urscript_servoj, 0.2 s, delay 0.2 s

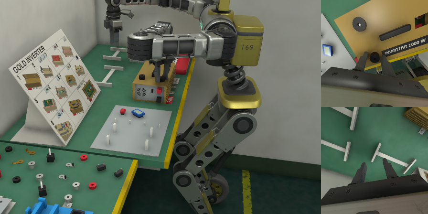R joints 94 45 -90 84 93 -93 10, 511 -252 136, 0 0 -100, -48 87 0, 47. L joints 93 24 -95 132 90 -86 -115, 264 46 91, 0 0 -100, -67 -74 0, 39. Torso joints 359. Base. Camera 226 1440 710, 2 -88 -48, -100 -4 3
servoj([1.6466, 0.7816, -1.5686, 1.4588, 1.6213, -1.6285, 0.1728]) # right
rq_move(147) # right
servoj([1.6215, 0.4229, -1.6518, 2.2955, 1.5622, -1.4961, -2.0041]) # left
rq_move(165) # left
set_torso([0.359])
set_base([0.000, 0.000, 0.0000])

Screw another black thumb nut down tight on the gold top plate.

servoj([1.6200, 0.4255, -1.6507, 2.2969, 1.5618, -1.4957, -2.0691]) # left
rq_move(255) # left
set_base([0.000, 0.000, -0.0001])
